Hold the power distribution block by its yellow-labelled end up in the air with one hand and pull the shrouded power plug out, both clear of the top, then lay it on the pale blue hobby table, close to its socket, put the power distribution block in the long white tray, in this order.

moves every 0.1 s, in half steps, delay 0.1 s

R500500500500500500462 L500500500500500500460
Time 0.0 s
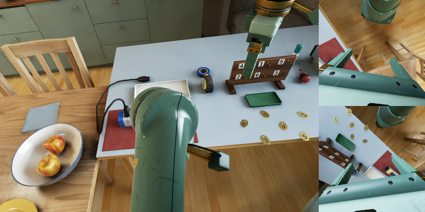C548 R555580354501600500444500417110e625514361 L497604291501600500444501417110e493566220

R496500501500498498500 L500500500502504500460
R486500501501496496500 L497500504504510503460
R471502503499492494500 L495502507506518503476
R458502507499486492500 L492502511509526504500
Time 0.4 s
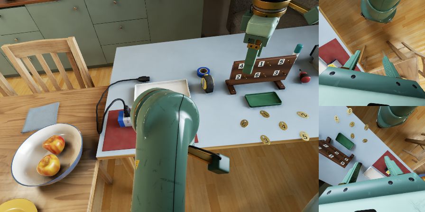C548 R553580354503600500446501416072e624516361 L497604292500600502440501420050e492566220

R441504512498480487500 L489504514515536509500
R425504513499474484500 L487506518518546511500
R412504515500470480500 L484506520518554513500
R403504517498468479500 L484506522520558516500
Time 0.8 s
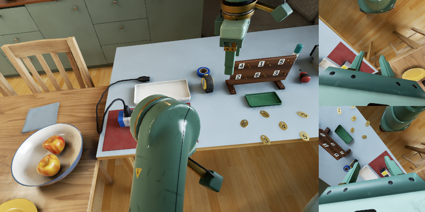C548 R539581357513599499461505408072e608528363 L494605295495599513420504441046e490566217

R401506517496468479500 L484506522519558520500
R404506515496468479500 L484504522518558522500
R406504516496470479500e369480481 L486504522518556524500
R410504516493472481500e375472472 L484504522518554526500
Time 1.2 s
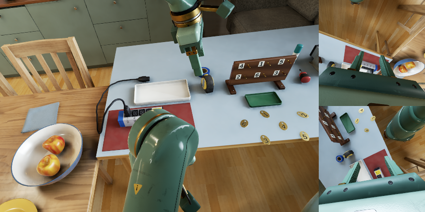C548 R519582360529596500484505401072e579532361 L491607300490595529402496480046e484565213

R422504517495474485500e386474465 L484504522517554529500
R435502513494478487500e408482457 L484504522515554531500
R454502510497486491500 L486504522514554533500
R471502505499490494500 L486504522514552535500
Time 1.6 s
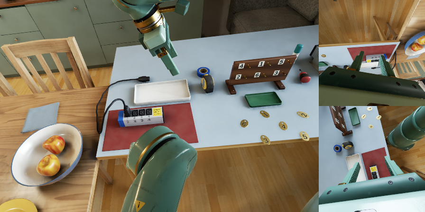C548 R503583363540591501502501400072e554527354 L487608305485588545405475517046e479562209

R483502503 L486504522513550539500
R494500501500498500500 L486504522513548541500
L486502522513546541500
R502500500 L486502520511544543500
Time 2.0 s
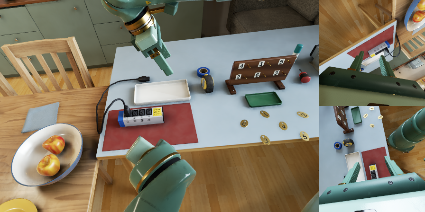C548 R500583364542591502505500400072e547526349 L484609310480578560428447545046e475559208

L484502520510542545500
L484504520510542546500
L484502522509540550500
L486502520509538552500
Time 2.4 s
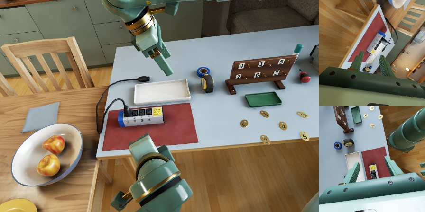C548 R500583364542591502505500400072e547526349 L480610314476566572466425557046e471556208

L486502520509536552500
L486502520509532552500
L486502520509530554500e502498513
L487502518508528556500
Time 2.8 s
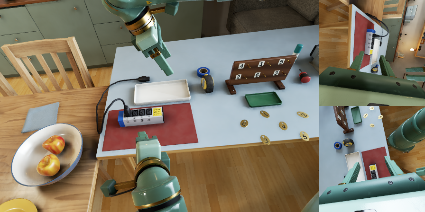C548 R500583364542591502505500400072e547526349 L477610319473551582512417555046e471555209

L487500518506526558500
L487500518506524560500
L486500520508522560500
L485502518508518560500
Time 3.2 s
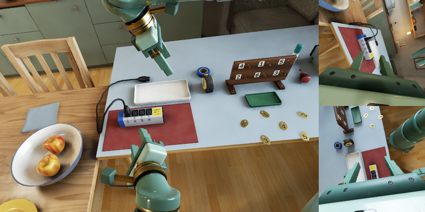C548 R500583364542591502505500400072e547526349 L474611323471534589556430545046e473556212

L487502518506516560500
L487500518505512562500e520502534
L487500518505510562500e526502537
L489500516506508560500e532506538
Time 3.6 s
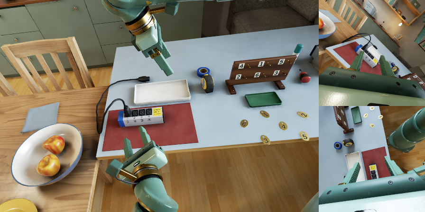C548 R500583364542591502505500400072e547526349 L471611327469517594585461535046e477557218

L490502512503506551500e534508535
L492502511502504543500
L492500509502502533500
L497500506502500523500
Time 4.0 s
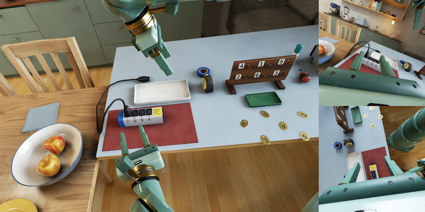C548 R500583364542591502505500400072e547526349 L468612330469503595595493531046e484558225

L497500504
L500500500501500504500
hold
hold
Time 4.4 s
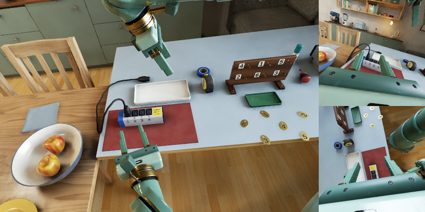C548 R500583364542591502505500400072e547526349 L468612331469499595595501531046e488559228

L500498500
Re501492504
Re501478508
Re498468510
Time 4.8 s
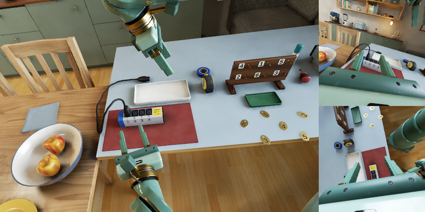C548 R500583364542591502505500400072e547526350 L468611331469500595595500531046e488559228

Re496464509
Re495464507
Re495464505
Re495462503
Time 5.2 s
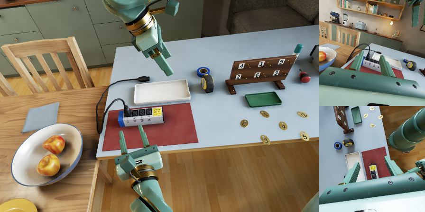C548 R500583364542591502505500400072e547519351 L468611331469499595595500531046e488559228

Re494462501
Re492470501
hold
R500498500
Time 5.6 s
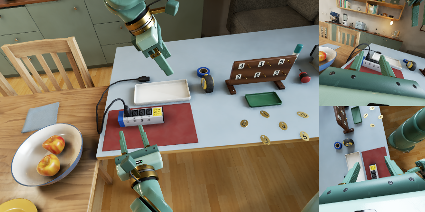C548 R500583364542591502505500400072e545512352 L468611331469500595595500531046e488559228

hold
hold
hold
R500500498
R500504498
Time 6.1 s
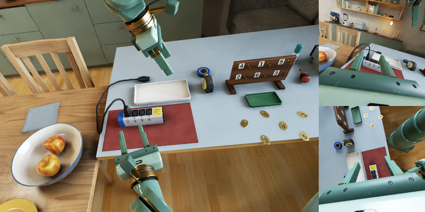C548 R500583364542591502505500400072e545511352 L468611331469500595595500531046e487560228

R500510500e502514502 Le485504493
R500516500e504522503 Le476508488
R502520500e503528505 L500498500e472512485
R500522500e503528505 Le470512485
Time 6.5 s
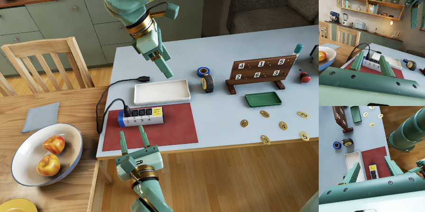C548 R500586364542591502505500400072e545514352 L468612331469500595595500531046e485561227

R500528498e503534505 L500496500e468518484
R500532498e503536507 Le469520482
R502534500e503538507 Le467522482
R502536500e503542509 Le466524484
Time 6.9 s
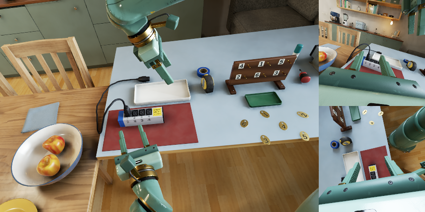C548 R500592364542591502505500400072e545521353 L468611331469500595595500531046e478564223

R500538500e503544509 L500496500e466526484
R500542500e501546508 Le468528484
R500544498e501546508 Le470528486
R500546498e501544508 Le472528489
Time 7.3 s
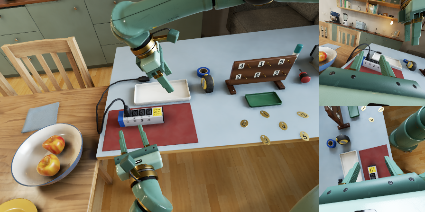C548 R500601364542591502505500400072e546530355 L468611331469500595595500531046e471570220

R500546500e501544508 Le473528489
R502544500e500546510 Le475530490
R502544500e502544511 Le475528491
R500542500e500542510 Le477528494
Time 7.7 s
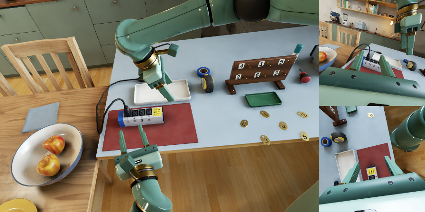C548 R500611364542591502505500400072e546540357 L468611331469500595595500531046e466576217

R500540498e500540510 Le477528494
R500536498e500538512 L500498500e476528496
R500534500e502538513 Le476528496
R500532500e502534513 Le478528498
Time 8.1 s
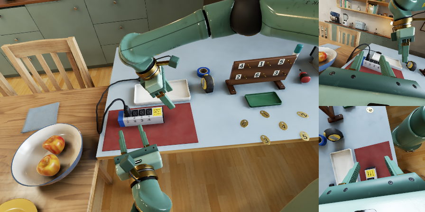C548 R500620364542591502505500400072e546548359 L468611331469500595595500531046e461582216

R502528498e500528510 Le482524499
R502522498e501524508 L500500500e488520500
R500516500e501518506 Le492514501
R500514500e499514504
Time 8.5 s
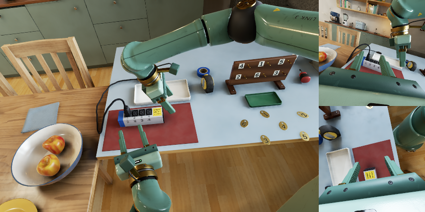C548 R500625364542591502505500400072e546555361 L468611331470500595595500530046e457587216

R502510500
R502506498
hold
R500500498
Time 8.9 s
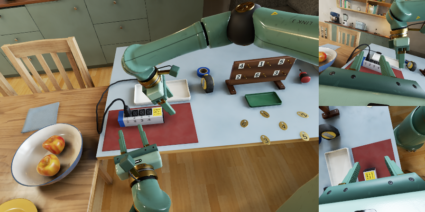C548 R500627364542591502505500400072e546557362 L468611331470500595595500530046e456588216

hold
hold
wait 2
Re501502504 L500498498e496506501
R500498500e503504509 Le492510501
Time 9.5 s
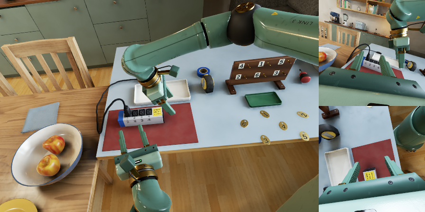C548 R500627364542591502505500400072e546557362 L468611331470500595595500530046e456588216

Re504506511 Le490514500
R500496500e504506513 L500496500e487516502
Re504508513 L500496500e486520501
Re503510515 Le483522503
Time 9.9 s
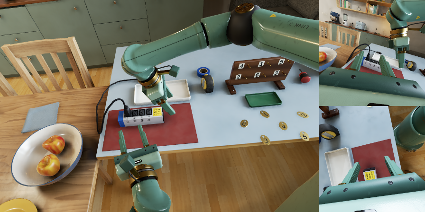C548 R500627364542591502505500400072e546558364 L468611331470500595595500530046e453591216

R500498498500500500500e503512515 Le481524505
Re503514517 Le481528505
Re503514517 Le481530505
Re501512514 Le481530507
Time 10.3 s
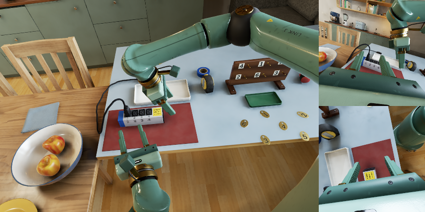C548 R500627364542591503505500400072e547560367 L468611331470500595595500530046e449596216

Re501512514 Le480530509
R502498500e501514514 L500498500e480532509
Re500514514 Le482532511
Re500514512 Le482532511
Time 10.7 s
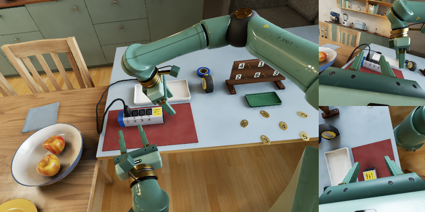C548 R500627364542591503505500400072e548563370 L468611331470500595595500530046e445603218

Re498512512 Le484532511
R500500498e498512510 L500500500502498500500e486528512
Re499510508 Le488524512
Re499508506 L502500500500500500500e490520508
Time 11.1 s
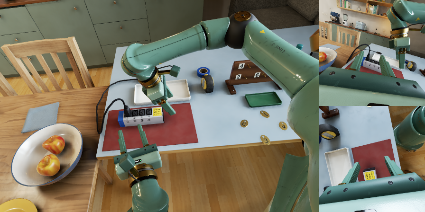C548 R500627364542591503505500400072e548566373 L468611331469500595595500531046e441609220

R502502500e499506504 Le491516506
Re499506504 L500500498
hold
R500500498
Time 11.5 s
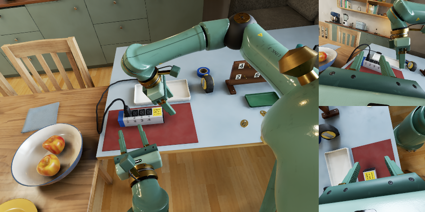C548 R500627364542591502505500400072e548567374 L468611331469500595595500531046e439612221

hold
hold
hold
hold
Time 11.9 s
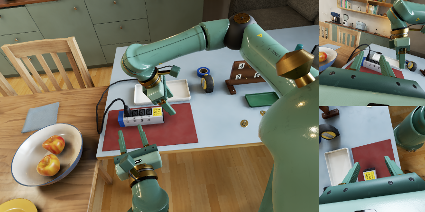C548 R500627364542591502505500400072e548568374 L468611331469500595595500531046e439613221

R493500505 L499502508
R485500514 L496506520
R476500520 L491512537
R471500523 L487516550
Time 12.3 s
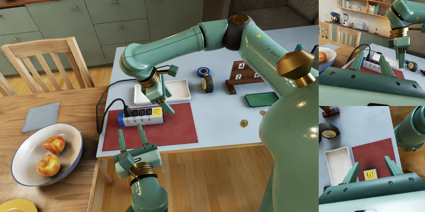C548 R498627366542591502505500400072e546568374 L467612333469500595595500531046e440613223

R474500522500500500500 L486516556
R479500517 L484516554
R488500508 L489514541
L493508525
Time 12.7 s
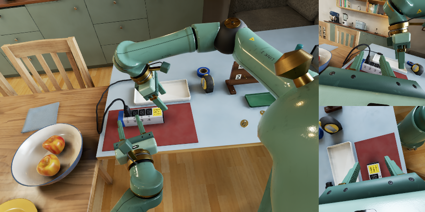C548 R493627370543590502505500400072e541569372 L464615344469500595595500531046e442612230

L498504512
hold
hold
hold
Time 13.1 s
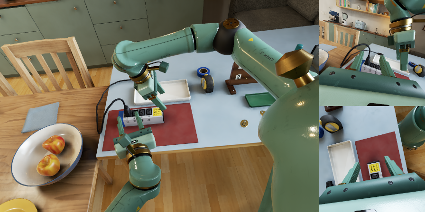C548 R492627370542591502505500400072e541569371 L463617348469500595595500531046e443612233

R500516500
R500534500
R500556502
R500572502
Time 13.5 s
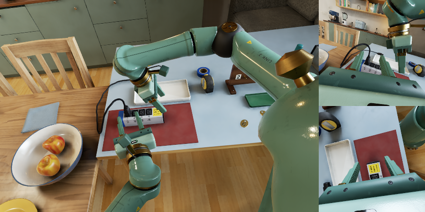C548 R492632371542591502505500400072e541571372 L463617348469500595595500531046e443612232

R498574500
R500566500
R500556500
R500548500
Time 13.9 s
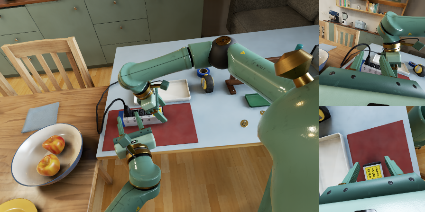C548 R492647371543590502505500400072e539581371 L463617348469500595595500531046e443612232

R500536498
R500524498
R502510500
hold
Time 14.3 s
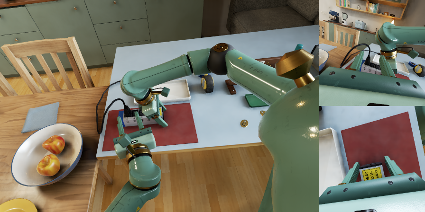C548 R492653371542591502505500400072e539586371 L463616348469500595595500531046e443612233

R502506500500500500460
R502506500500500500460
R502506500500500500460
R502506498500500500460
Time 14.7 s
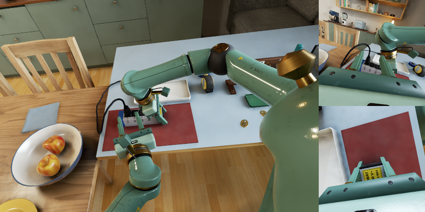C548 R492653371542591502505500400049e539586371 L463617348469500595595500531046e443612232

R502506498500500500490
R502506498500500500490
R502506498500500500490
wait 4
R502494498
R502482498
R500462500500498500500
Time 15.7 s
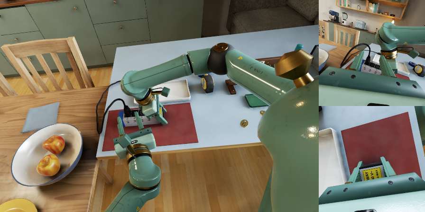C548 R492653371543590502505500400050e539586371 L463617348469500595595500531046e443612232

R498446500500494502500
R498438500500488502500 L500498500
R498438502500480502500 L497500504
R496442501500474502500 L490500510
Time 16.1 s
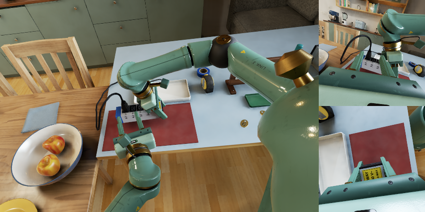C548 R492643371543590505512499401050e539580371 L463617348469500595595500531046e443612233

R496450499502474502500 L483498515
R498464500502478502500 L483498515
R498476500500486502500e506500503 L488498510
R498486500498492502500e504502501 L495500505
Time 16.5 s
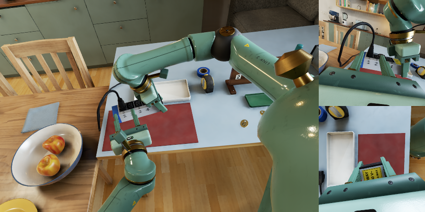C548 R491634371541590513529500404050e540574371 L459617351469500595595500531046e443611234

Re504502501
R500496498
hold
R500498500499500504500
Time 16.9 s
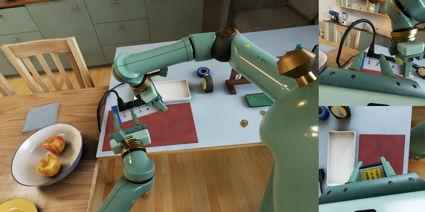C548 R491633371541590513531499405050e540575371 L459617352469500595595500531046e444611234

hold
hold
L503496496
hold
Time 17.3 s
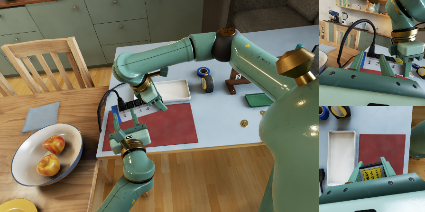C548 R491633372541590513531500405050e540575372 L459617352469500595595500531046e444611234

L502498498
hold
R500496498499500504500
L500500502
L498502510
L495504519
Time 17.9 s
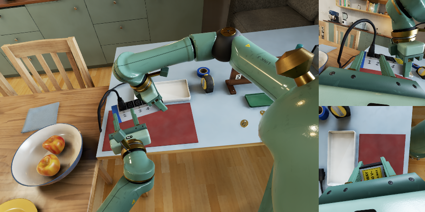C548 R491633371540591513531500405050e541575372 L459617352469500595595500531046e444611234

L491506529500500498500
L490506535
L489506539
L489504537
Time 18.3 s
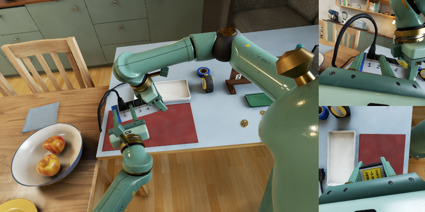C548 R491633371540591513531500405050e541575372 L457618358469500595595499531046e446610238

L490500533
L491498525
L497498518
L498498510
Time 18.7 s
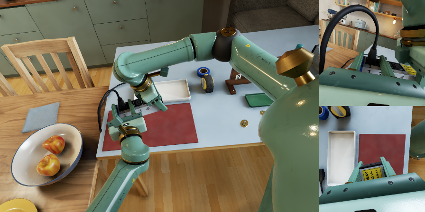C548 R491633371540591513531500405050e540575372 L455619365469500595595499531046e449609244

R499496496
hold
hold
L500498500500498500460
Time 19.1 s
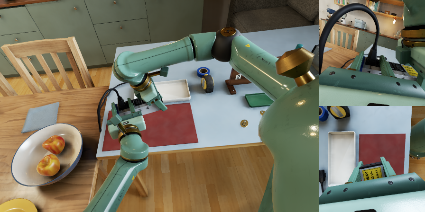C548 R491633372541591512529500404050e540575372 L455619366470500595595499530046e449609245

L500498500500498500460
L500498502500498500460
L502498502500500500478
hold
hold
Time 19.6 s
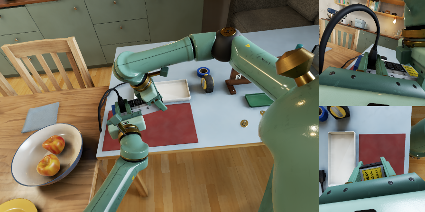C548 R491633372541591512529500404050e540575372 L454619366470501595595499530021e449609245

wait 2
L504488501498498510500
L506476503495498517500e494472511
L511464504493500527500
L515458507492500533500
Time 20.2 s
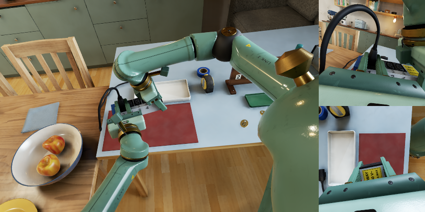C548 R491633372538592512529500404050e541575372 L455618366469501595595504531021e448606245

L519454509492500535500
L521452510492500535500
L521454508495500528500
L521454508498502522500
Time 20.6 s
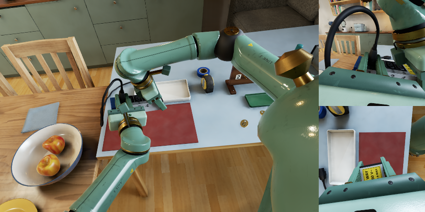C548 R490632372535593511529500404050e543576373 L457611367469502595592527529021e447598248

R503504494504496489490 L517458507501502516500
R503504494504496489490 L511466504502502511500
R503504494504494491490 L509474504
hold
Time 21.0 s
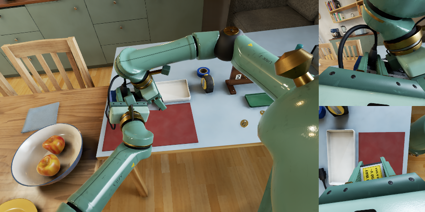C548 R490632372536593510529499404049e542575373 L459606367469501595588538528021e447593249

hold
L508482503
hold
hold
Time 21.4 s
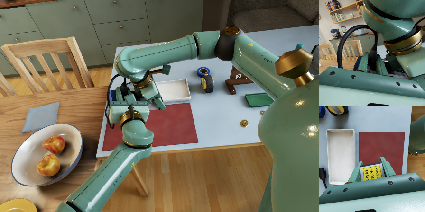C548 R490632372535593510529499404050e543575373 L459605368469501595588539528021e447592250

L511466504505502507500
L515452507504502511500
L517448507
L517456507507504507500
